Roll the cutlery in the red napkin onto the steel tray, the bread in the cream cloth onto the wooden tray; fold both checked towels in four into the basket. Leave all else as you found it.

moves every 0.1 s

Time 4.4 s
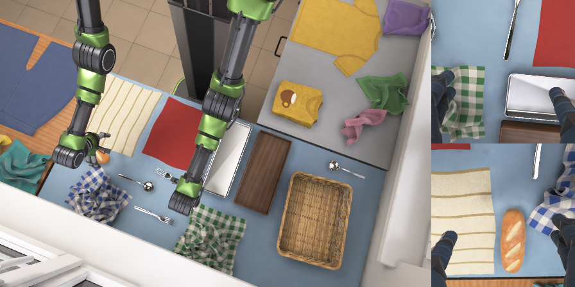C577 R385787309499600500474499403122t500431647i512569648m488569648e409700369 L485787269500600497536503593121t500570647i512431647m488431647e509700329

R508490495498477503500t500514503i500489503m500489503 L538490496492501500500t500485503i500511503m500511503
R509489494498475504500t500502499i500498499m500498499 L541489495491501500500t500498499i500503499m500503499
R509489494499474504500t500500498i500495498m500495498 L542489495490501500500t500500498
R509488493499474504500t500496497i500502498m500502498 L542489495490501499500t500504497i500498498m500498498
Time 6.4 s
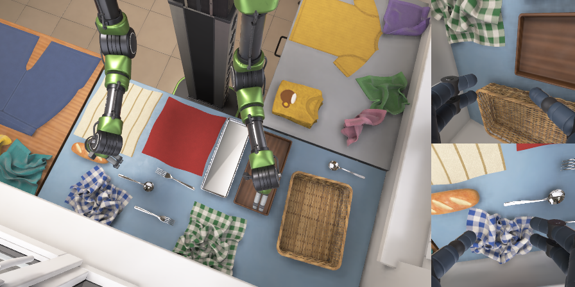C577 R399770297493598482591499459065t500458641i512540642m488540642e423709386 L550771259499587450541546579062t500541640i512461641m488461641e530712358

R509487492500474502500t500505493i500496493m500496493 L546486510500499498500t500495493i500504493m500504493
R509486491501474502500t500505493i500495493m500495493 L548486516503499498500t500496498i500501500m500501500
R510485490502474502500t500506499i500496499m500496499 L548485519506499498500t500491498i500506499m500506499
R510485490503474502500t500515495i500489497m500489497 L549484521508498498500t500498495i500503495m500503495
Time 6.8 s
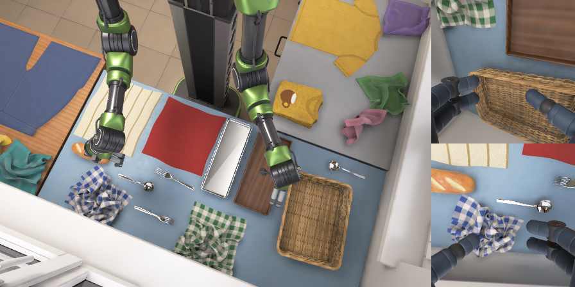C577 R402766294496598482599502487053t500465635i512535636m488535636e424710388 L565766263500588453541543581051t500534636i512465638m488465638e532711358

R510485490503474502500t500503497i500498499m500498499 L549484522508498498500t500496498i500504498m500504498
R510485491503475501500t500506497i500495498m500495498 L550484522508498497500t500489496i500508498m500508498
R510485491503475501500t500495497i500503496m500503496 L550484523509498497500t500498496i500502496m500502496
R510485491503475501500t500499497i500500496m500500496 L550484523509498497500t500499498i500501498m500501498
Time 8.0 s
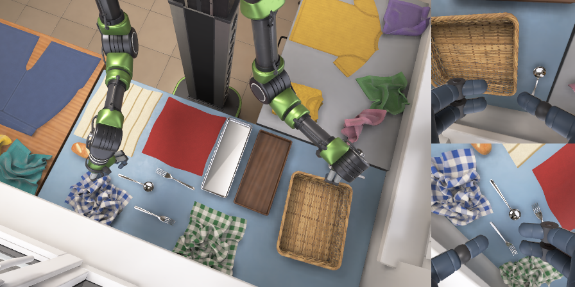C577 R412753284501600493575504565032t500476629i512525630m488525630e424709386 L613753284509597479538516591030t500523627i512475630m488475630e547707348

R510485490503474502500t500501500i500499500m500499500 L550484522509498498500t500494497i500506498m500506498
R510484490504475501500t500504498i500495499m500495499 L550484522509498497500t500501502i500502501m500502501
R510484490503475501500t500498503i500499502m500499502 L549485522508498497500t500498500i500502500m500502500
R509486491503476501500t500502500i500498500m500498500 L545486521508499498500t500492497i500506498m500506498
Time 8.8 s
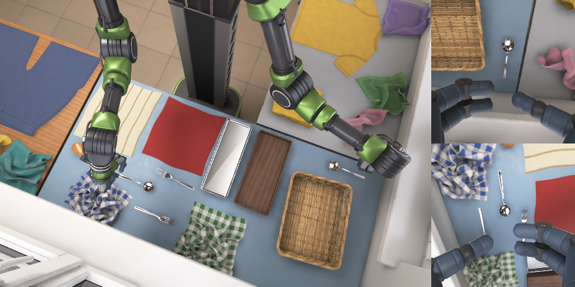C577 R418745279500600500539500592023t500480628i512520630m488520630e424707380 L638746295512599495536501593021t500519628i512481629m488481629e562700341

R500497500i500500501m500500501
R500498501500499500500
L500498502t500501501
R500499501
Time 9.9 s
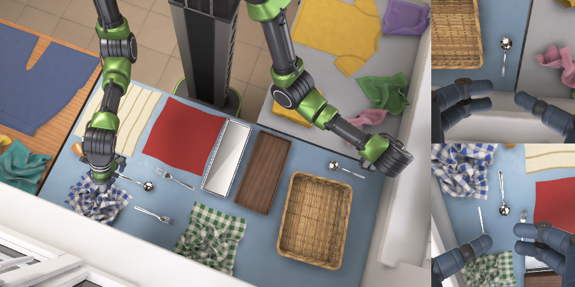C577 R418745279500600500537500593023t500479629i512520631m488520631e424707380 L639745295513599495536500593024t500521630i512480630m488480630e563700341

R499499502
hold
L499499501
hold
R499501502 L499500501
R499504502e500505499 L499504501e501504499
R499511502e500511499 L499510502e501510499
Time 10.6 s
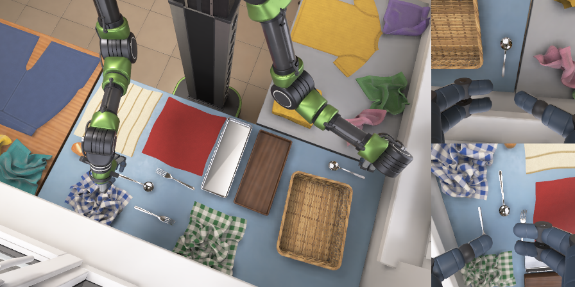C577 R417745279500600500537500593023t500479629i512520631m488520631e424707380 L639746295513599495536500593024t500521630i512480630m488480630e563700341

R500518501e500518498 L499517502e501518499
R500524501e500523499 L499524502e501523499
R500530501e500526499 L500530501e500526499
R499531501e500528500 L500531501e500527499
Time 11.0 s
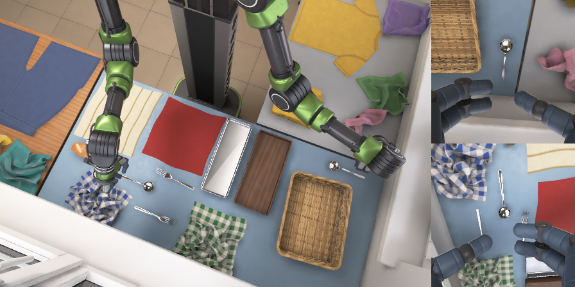C577 R418753279500600500537500593023t500479629i512520631m488520631e424713380 L639754295513599495536500593024t500521630i512480630m488480630e563706341

R499532501e500528500 L500531501e501528499
R499530502e500528499 L499529501e500528499
R499528502e500528499 L499527502e501528499
R499527502e500528499 L499527502e500528499
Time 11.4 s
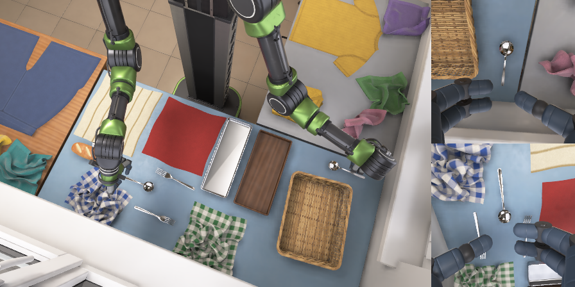C577 R417762279500600500537500593023t500479629i512520631m488520631e424722380 L639762295513599495536500593024t500521630i512480630m488480630e563715341

R500526501e500528498 L499526502e501528499
R500527501e500528498 L499527501e501528499
R500528501e500528499 L499528501e501528499
R499527501e500528499 L499527501e501528499
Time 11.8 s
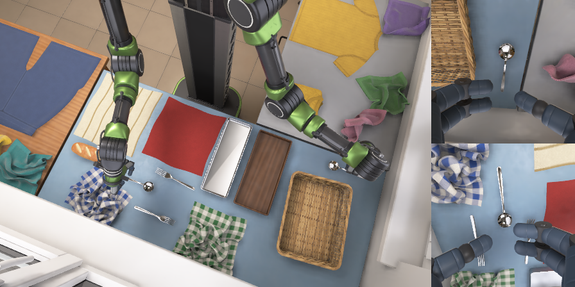C577 R418772279500600500537500593023t500479629i512520631m488520631e424731380 L639772295513599495536500593024t500521630i512480630m488480630e563724341

R499528501e500528499 L500527501e501528499
R499527502e500528499 L500526501e501528499
R499529502e500528499 L500528501e501528499
R500528501e500528499 L499527502e501528499
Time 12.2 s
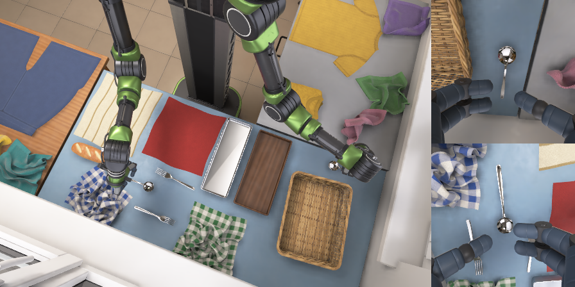C577 R417780279500600500537500593023t500479629i512520631m488520631e424740380 L639780295513599495536500593024t500521630i512480630m488480630e563733341

R500527501e500528499 L499527502e501528499
R500527501e500528498 L499526502e501528499
R499527501e500528499 L499527501e501528499
R499526501e500528499 L500525501e501528499
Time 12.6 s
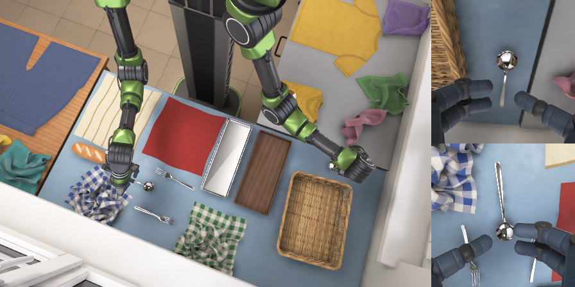C577 R418790279500600500537500593023t500479629i512520631m488520631e424749380 L639790296513599495536500593024t500521630i512480630m488480630e563742341

R499522501e500528498 L500522501e501527498
R500515501e500522498 L500515501e501521498
R500508501
hold
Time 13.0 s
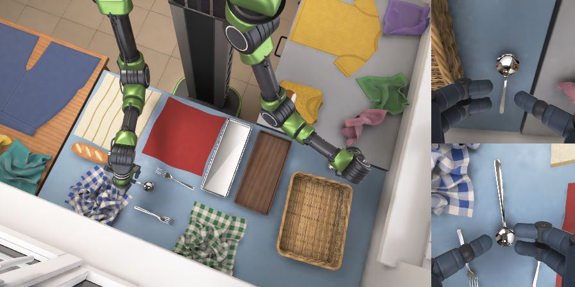C577 R418794279500600500537500593023t500479629i512520631m488520631e424756380 L639794295513599495536500593024t500521630i512480630m488480630e563749341

hold
hold
R499502502 L501502501
R499504501 L503504501500500501500
R500508501 L507507500500500502500
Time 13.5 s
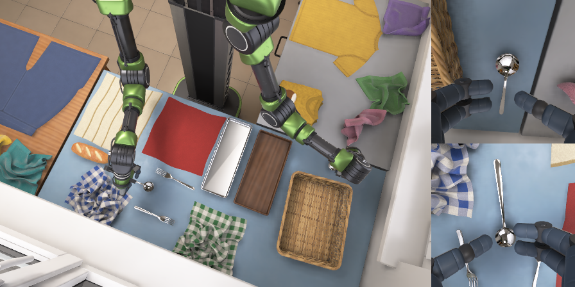C577 R418795279500600500537500593023t500479629i512520631m488520631e424757380 L639795295513599495536500593024t500521630i512480630m488480630e563749341

R500511501 L511510500500500503500
R500515501 L515514499501500504500
R500518501 L519517498501500505500
R500520501 L521519498500500506500
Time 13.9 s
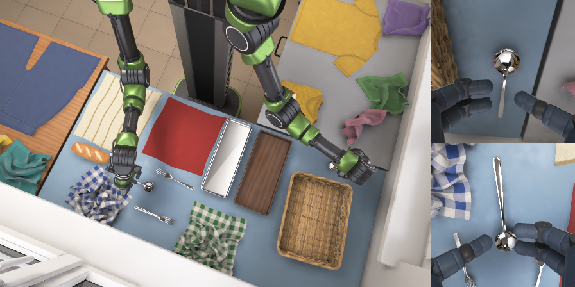C577 R418799279500600500537500593023t500479629i512520631m488520631e424757380 L644799295509600496536501593024t500521630i512480630m488480630e568746338

R500521501500499500500 L521519499500500506500
R500521501 L519520499500500505500
R500522501 L517520498501500504500
R500522501 L513521498
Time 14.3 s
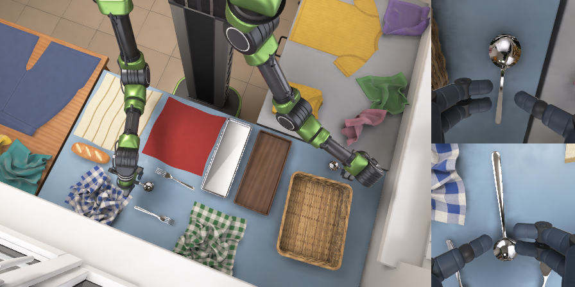C577 R418805279500600501537499593023t500479629i512520631m488520631e424757381 L649805294503600496536502593024t500521630i512480630m488480630e576739334

R500523502 L508522498502500502500
R500522501 L504521498
R500521502 L501519499502500500500
R500516501 L499515499
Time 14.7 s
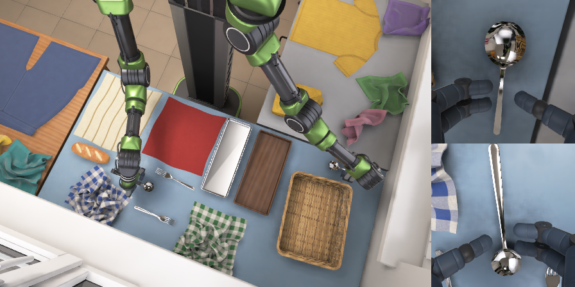C577 R418813279500600501536499593023t500479629i512520631m488520631e424757381 L652813293501600499536501593024t500521630i512480630m488480630e581733330

R499511501 L498510500501500499500
R499506501 L498506500
L499502501
hold
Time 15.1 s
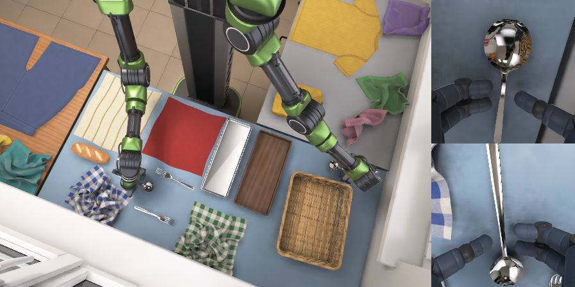C577 R418816279500600500536500593023t500479629i512520631m488520631e424757381 L652816293501600500536500593024t500521630i512480630m488480630e582731328

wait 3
R500500501
R500501501 L499500501
hold
R500501501 L499500501
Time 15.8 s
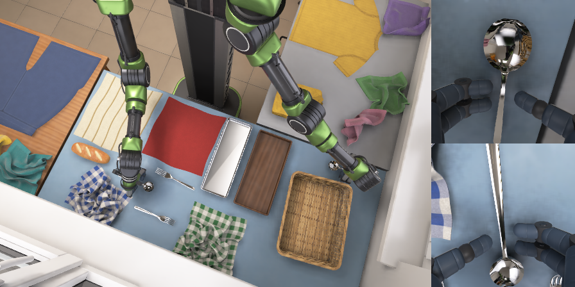C577 R418816279500600500536500593023t500479629i512520631m488520631e424757381 L652816293501600500536500593024t500521630i512480630m488480630e583730328

R499501501 L499500501
R499501501 L499501502
R499501501
R500501501
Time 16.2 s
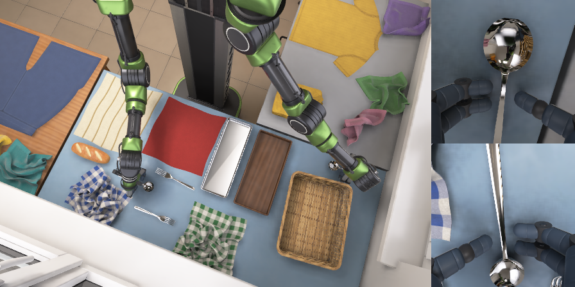C577 R418817278500600500536500593023t500479629i512520631m488520631e424757381 L652817293501600500536500593024t500521630i512480630m488480630e583730328

R500501502 L499500501
R500501502 L499500501
hold
hold
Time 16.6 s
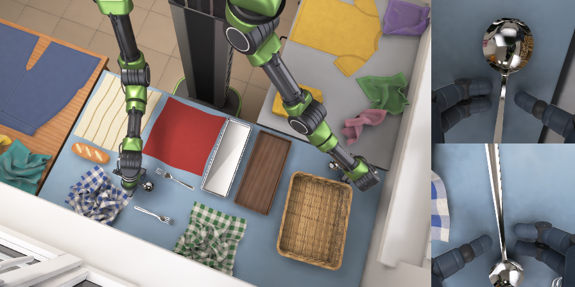C577 R418817279500600500536500593023t500479629i512520631m488520631e424757381 L652817293501600500536500593024t500521630i512480630m488480630e583729328

R499500501
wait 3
Rt500505500i500495500m500495500 L499497502t500495500i500505500m500505500
L499496502
Ri500495500m500495500 Lt500495500
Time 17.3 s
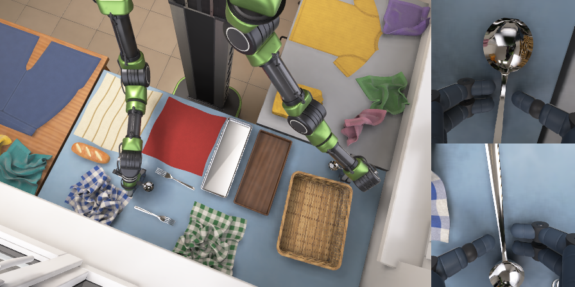C577 R418817279500600500536500593016t500483629i512516631m488516631e424757381 L652817293501600500536500593016t500517630i512484630m488484630e583730328

Rt500505500i500495500m500495500 Lt500495500i500505500m500505500
Rt500505500i500495500m500495500 Lt500495500i500505500m500505500
Ri500495500m500495500 Lt500495500i500505500m500505500
Rt500505500i500495500m500495500 Lt500495500i500505500m500505500
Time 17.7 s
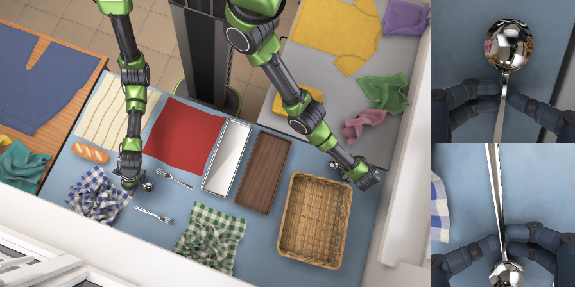C577 R418817279500600500536500593006t500488629i512511631m488511631e424757381 L652817293501600500536500593006t500512630i512489630m488489630e583730328

Rt500505500i500495500m500495500 Lt500495500i500505500m500505500
Ri500495500m500495500 Lt500499500i500505500m500500501
Rt500500499i500499499m500499499 Lt500499499i500500499m500501500
Rt500502498i500498498m500498498 Lt500497497i500501498m500502498
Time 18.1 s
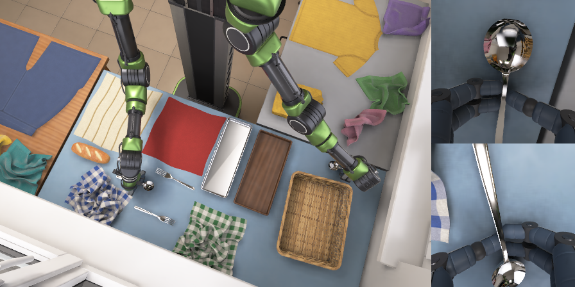C577 R418817279500600500536500593000t500491629i512507631m488507631e424757381 L652817293501600500536500593003t500511630i512491631m488490631e583730328

Rt500505498i500496498m500496498 Lt500494496i500502498m500504497
Rt500505498
hold
Rt500503499 Lt500496498
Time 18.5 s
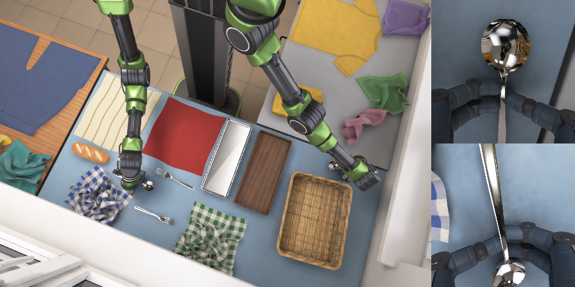C577 R418817279500600500536500593000t500495628i512504630m488504629e424757381 L652817293501600500536500593001t500509629i512491630m488491630e583730328

Ri500498499m500498499 Li500504498
hold
hold
Rt500501499i500499499m500499499
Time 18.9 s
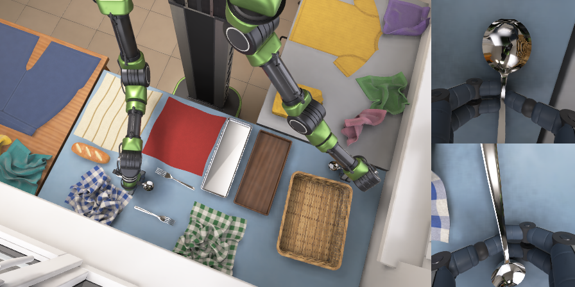C577 R418817279500600500536500593000t500495628i512504630m488504630e424757381 L652817293501600500536500593001t500509629i512491630m488491630e583730328

Rt500495500i500505500m500505500
Rt500488501i500511501m500511501
Rt500487502i500512501m500513501
hold
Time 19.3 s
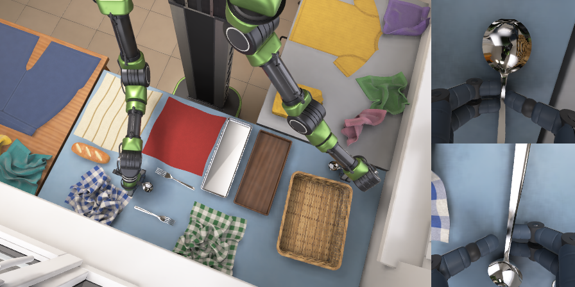C577 R418817279500600500536500593013t500484629i512514630m488514630e424757381 L652817293501600500536500593001t500509629i512491630m488491630e583730328

hold
Rt500498500i500502500
hold
hold
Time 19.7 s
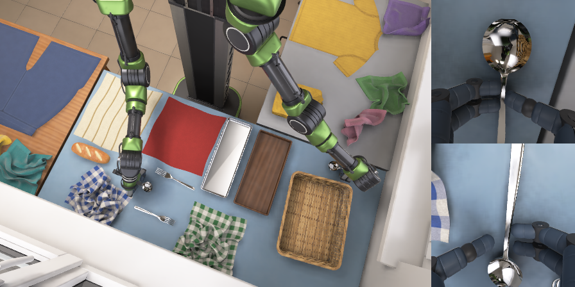C577 R418817279500600500536500593019t500482630i512517631m488518630e424757381 L652817293501600500536500593001t500509629i512491630m488491630e583730328

hold
R500497501
R500494501
R500493501 Lt500497499
hold
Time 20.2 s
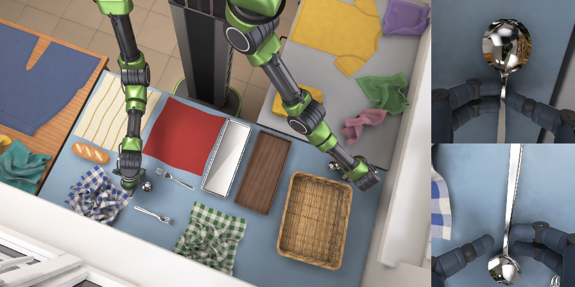C577 R418816279500600500536500593019t500481629i512517631m488518630e424757381 L652817293501600500536500593001t500509629i512491630m488491630e583730328

hold
hold
Rt500504500i500496500m500496500 L499498501
Rt500505500i500495500m500495500
Rt500505500i500495500
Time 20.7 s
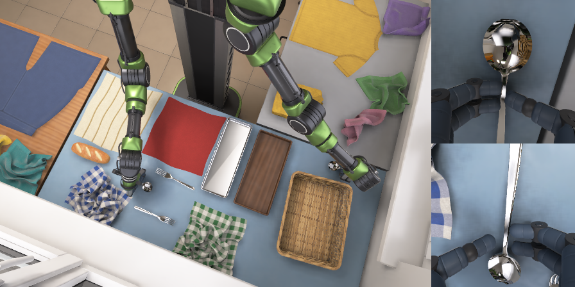C577 R418816279500600500536500593016t500483629i512516631m488516630e424757381 L652817293501600500536500593001t500510629i512491630m488491630e583730328

Rt500505500i500495500m500495500
Rt500505500i500495500m500495500
Rt500505500i500495500m500495500
Rt500503500i500498500m500495500
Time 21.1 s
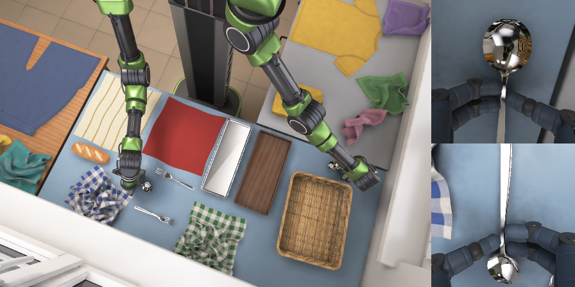C577 R418816279500600500536500593005t500489630i512511631m488511631e424757381 L652817293501600500536500593001t500510629i512491630m488491630e583730328

Rt500499500i500500499m500495500
Rt500501499i500499499m500500499
Rt500504498i500497498m500499499
Rt500506496i500496498m500499498
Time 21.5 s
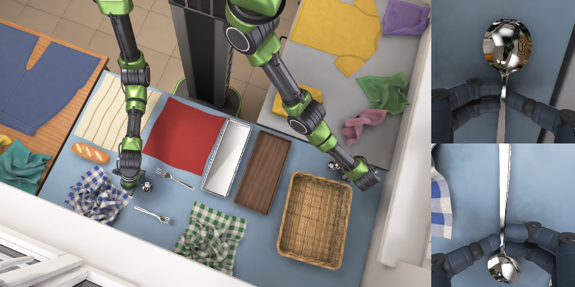C577 R418816279500600500536500593003t500489630i512510631m488508630e424757381 L652817293501600500536500593001t500510629i512491630m488491630e583730328

Ri500495498m500497498
Rt500505497
Rt500503499i500496499m500498499
Rt500502500i500497499
hold
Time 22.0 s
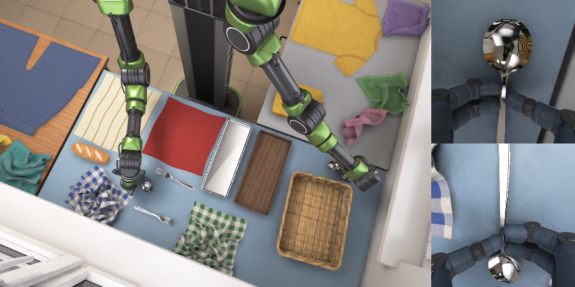C577 R418816279500600500537500593000t500491629i512509631m488508630e424757381 L652817293501600500536500593001t500510629i512491630m488491630e583730328

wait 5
Li500504497m500503499
hold
hold
R500499501 L499497501
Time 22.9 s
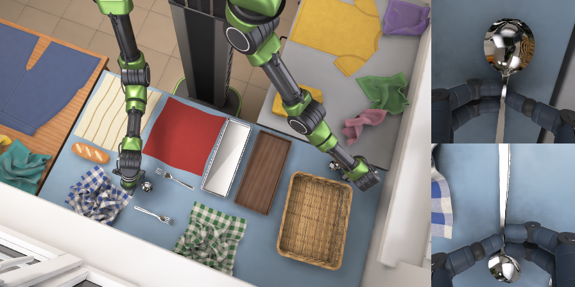C577 R418816279500600500537500593000t500491629i512509631m488508630e424757381 L652817293501600500536500593001t500509629i512492629m488491630e583730328

R500497501 L499495501
R499493501 L499492501
R499490501 L499489502t500497499i500501501
R499488501i500497498 L499487502m500502499
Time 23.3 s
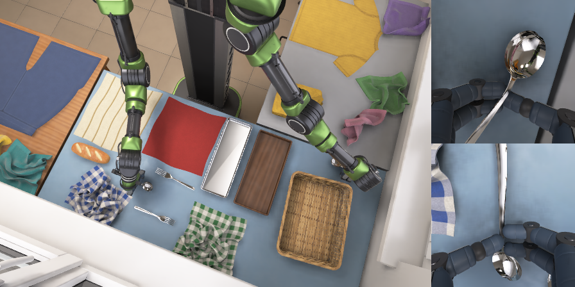C577 R418814279500600500536500593000t500493628i512508630m488507630e424757381 L652815293501600500536500593000t500506628i512495628m488493629e582731329

R500487501i500497498m500498499 L500486502t500498499
R500486501t500502500i500497498m500497499 L500485501t500498499i500502500m500502500
R500486501t500503498m500498499 L499486502m500502500
R499486501 L499486501t500499500i500501500m500501500
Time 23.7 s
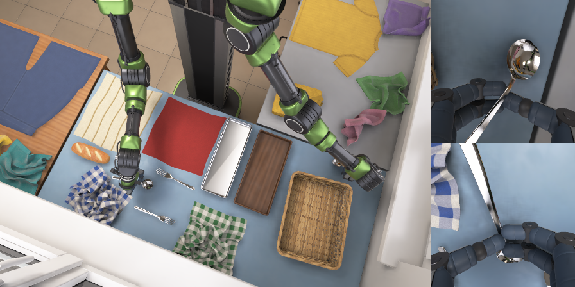C577 R418810279500600500537500593000t500494628i512507629m488505629e424757381 L652811293501600500536500593000t500505628i512495629m488495629e581733330

R499487501t500503498i500497499m500499500 L499487501t500500501m500500501
R499490501 L500489501
hold
Lm500501500
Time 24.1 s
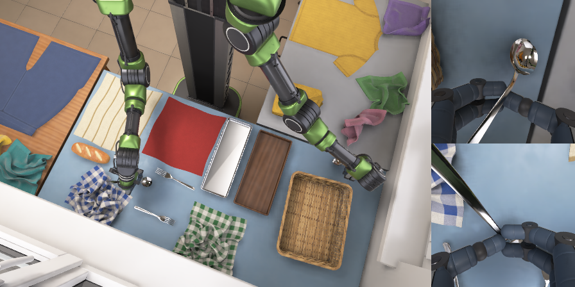C577 R418807279500600500536500593000t500494628i512507630m488505629e424757381 L652808293501600500536500593000t500506629i512495630m488494630e580734331

Rm500499500
hold
Lt500499499
Rt500503499 L499499501
R500501501499502500500 L499500501
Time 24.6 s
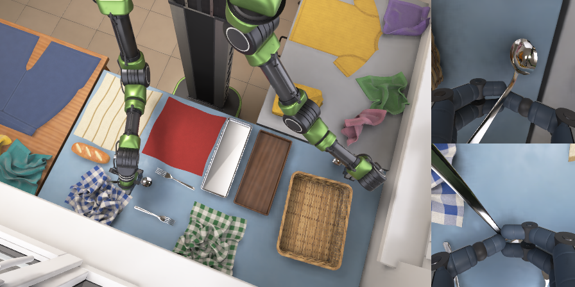C577 R418807279500600500536500593000t500494628i512507630m488504629e424757381 L652808293501600500536500593000t500505628i512495630m488495630e580734331

R500502501499504500500 L499502501
R500505502500507500500i500496498m500498499 L499505501t500499500
R500506502500510500500t500503498 L499508501
R500508502500511500500 L500509501
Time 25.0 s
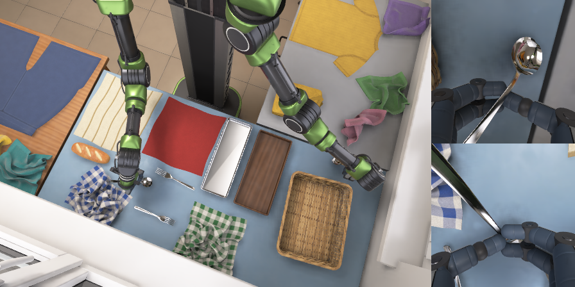C577 R418808279500600500541500591000t500494628i512507630m488504629e425757381 L652809293501600500536500593000t500505628i512495630m488495630e580734330

R500508503500512500500 L500510502i500501500
R500508503499512500500 L500509502
R500508503499513500500 L499510502
R500509503500513500500 L499510501
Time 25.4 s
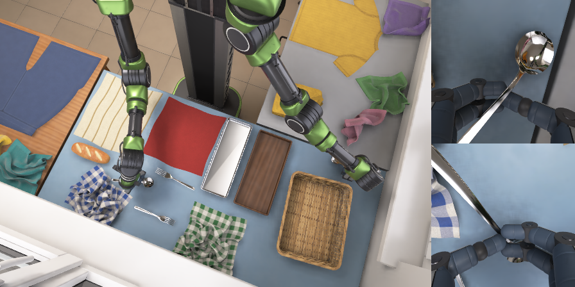C577 R418811279500600500554500584000t500494628i512507630m488504629e425757381 L652813293501600500536500593000t500505629i512495630m488495630e581732329

R500509502500512500500 L499510501
R500507502500510500500t500501499i500498499m500501500 L499508501t500501500i500499500m500500499
R500506502500508500500t500497501i500501500m500504501 L499506501t500503500i500497500m500498500
R500503502500506500500t500491501i500507500m500510502 Lt500509501i500491501m500492501
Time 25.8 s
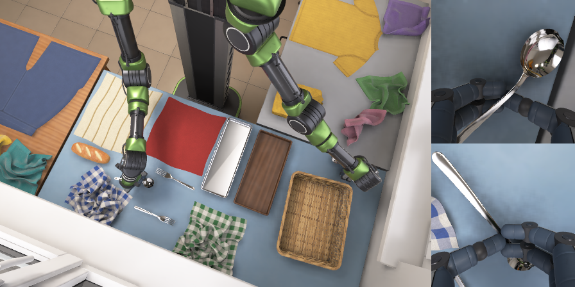C577 R418814280500600500563500577000t500494628i512507630m488504629e426757380 L652816293501600500536500593000t500506629i512494630m488494630e583730328

Rt500490501i500508500m500511502 Lt500509501m500492501
R500500501 Lm500493500
Rt500497500 Li500497500
Rm500501500
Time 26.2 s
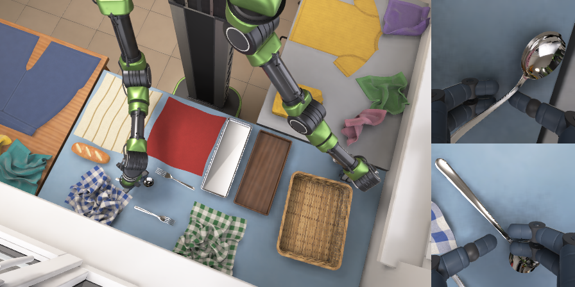C577 R418814280500600500566500575013t500484629i512514630m488514630e426757380 L652817293501600500536500593011t500515630i512487631m488487631e583730328

Rt500496500i500505500m500504500 Lt500504500i500496500m500496500
Lt500504500i500496500m500496500
hold
hold
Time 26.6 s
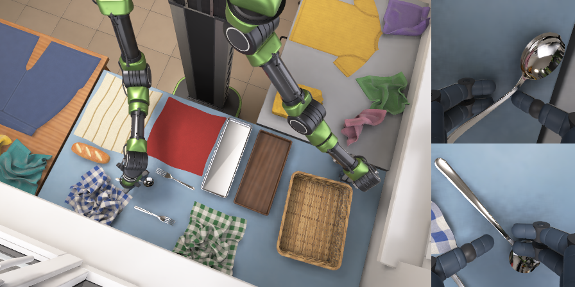C577 R419814280500600500566500575020t500481629i512518630m488517630e426757380 L652817293501600500536500593018t500518630i512483631m488483631e583730328

Rt500496500i500504500m500504500 Lt500504500i500496500m500496500
Rt500496500i500504500m500505500 Lt500504500i500495500m500496500
Lm500496500
Rt500498500
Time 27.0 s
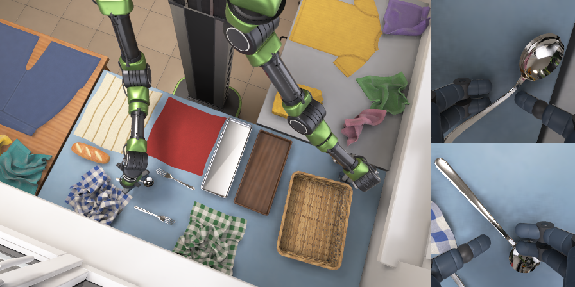C577 R419814280500600500566500575027t500477629i512522630m488521631e426757380 L652817293501600500536500593025t500522630i512479631m488480631e583730328

Rt500497500i500503500m500503500 Lt500503500i500497500m500497500
hold
hold
hold
